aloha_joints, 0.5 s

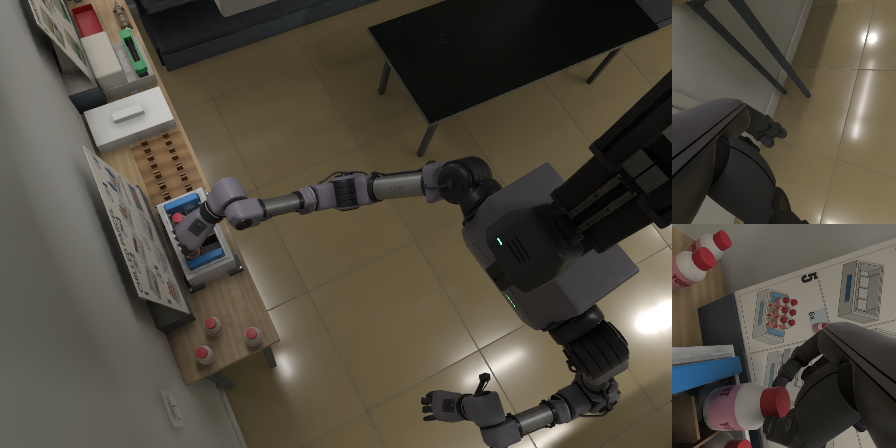R joints 32 34 78 37 -61 -47, 650 -539 1040, 33 -39 -86, 86 51 10, 14, tips 15 26 124, 22 65 125, 5 45 62, -12 42 56, -28 40 51. L joints -24 24 128 -150 85 150, 241 204 872, -22 25 -94, -67 66 33, 96, tips 15 12 123, 26 -105 124, 5 -106 125, -16 -106 122, -40 -102 103. Torso joints 527. Base. Camera 633 24 2369, -25 -28 -93, -84 53 7
[-0.418, 0.418, 2.236, -2.620, 1.488, 2.618, 1.00, 0.015, 0.012, 0.123, 0.026, -0.105, 0.124, 0.005, -0.106, 0.125, -0.016, -0.106, 0.122, -0.040, -0.102, 0.103, 0.551, 0.590, 1.365, 0.638, -1.061, -0.822, 0.15, 0.015, 0.026, 0.124, 0.022, 0.065, 0.125, 0.005, 0.045, 0.062, -0.012, 0.042, 0.056, -0.028, 0.040, 0.051, 0.527, 0.000, 0.000, 0.000]

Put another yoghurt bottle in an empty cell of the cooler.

[-0.417, 0.416, 2.236, -2.621, 1.488, 2.617, 1.00, 0.015, 0.012, 0.123, 0.026, -0.105, 0.124, 0.005, -0.106, 0.125, -0.016, -0.106, 0.122, -0.040, -0.102, 0.103, 0.518, 0.556, 1.282, 0.638, -0.955, -0.876, 0.00, 0.016, 0.035, 0.122, 0.021, 0.055, 0.122, 0.005, 0.045, 0.062, -0.012, 0.042, 0.056, -0.027, 0.040, 0.051, 0.527, 0.000, 0.000, 0.000]
